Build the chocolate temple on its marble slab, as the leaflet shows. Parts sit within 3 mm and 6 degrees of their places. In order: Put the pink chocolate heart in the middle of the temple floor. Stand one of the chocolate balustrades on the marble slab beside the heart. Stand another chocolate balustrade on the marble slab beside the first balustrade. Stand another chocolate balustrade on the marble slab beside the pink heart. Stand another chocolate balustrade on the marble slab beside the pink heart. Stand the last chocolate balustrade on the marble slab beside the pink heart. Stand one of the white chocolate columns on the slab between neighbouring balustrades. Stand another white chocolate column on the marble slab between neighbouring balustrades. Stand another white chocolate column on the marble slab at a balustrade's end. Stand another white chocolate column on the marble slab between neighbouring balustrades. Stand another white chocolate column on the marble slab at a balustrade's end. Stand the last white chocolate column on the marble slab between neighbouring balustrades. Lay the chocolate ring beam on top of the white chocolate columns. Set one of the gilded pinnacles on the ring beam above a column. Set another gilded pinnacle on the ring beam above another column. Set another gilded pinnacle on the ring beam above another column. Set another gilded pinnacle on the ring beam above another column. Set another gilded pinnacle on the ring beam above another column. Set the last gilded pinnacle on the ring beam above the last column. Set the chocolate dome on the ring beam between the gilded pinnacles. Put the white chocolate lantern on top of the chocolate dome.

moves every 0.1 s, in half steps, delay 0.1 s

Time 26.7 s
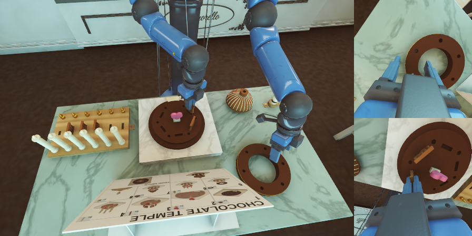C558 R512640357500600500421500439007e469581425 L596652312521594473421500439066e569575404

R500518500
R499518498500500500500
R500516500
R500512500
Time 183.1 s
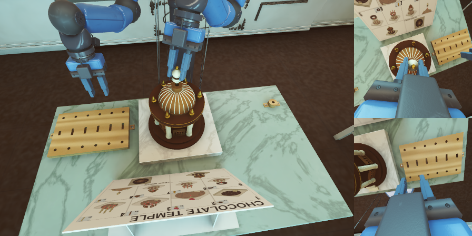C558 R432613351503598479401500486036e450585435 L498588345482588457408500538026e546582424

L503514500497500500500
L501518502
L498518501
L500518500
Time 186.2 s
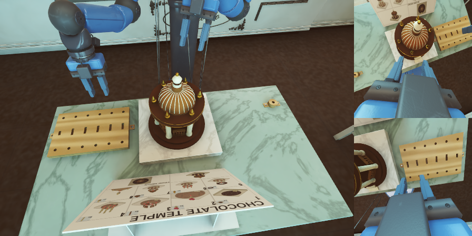C558 R433613351503598479401500486036e450585435 L510583373482588455408500538050e559586443

hold
L499500498
hold
hold
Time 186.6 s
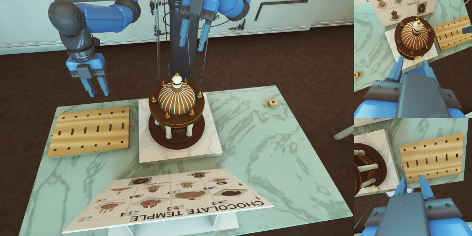C558 R433613351503598479401500486036e450585435 L509583373482588455408500538050e559586443

hold
hold
hold
hold
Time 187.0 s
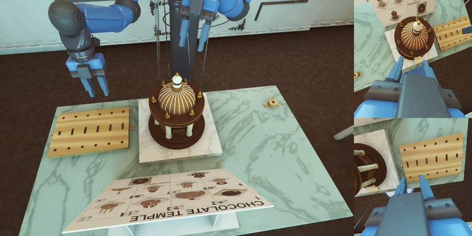C558 R433613351503598479401500486036e450585435 L509583373482588456408500538050e559586443

done
